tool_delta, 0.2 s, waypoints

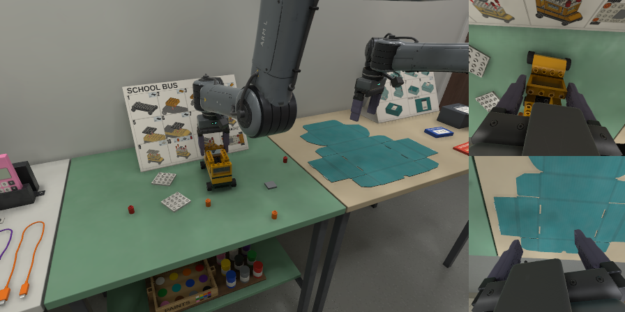R 444 366 894, 0 100 0, 80 0 60, 94. L -70 465 819, 0 100 0, 97 0 26, 72. Base. Camera 1332, 0 51 86, 100 0 0

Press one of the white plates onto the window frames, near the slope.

L500499481500500500506
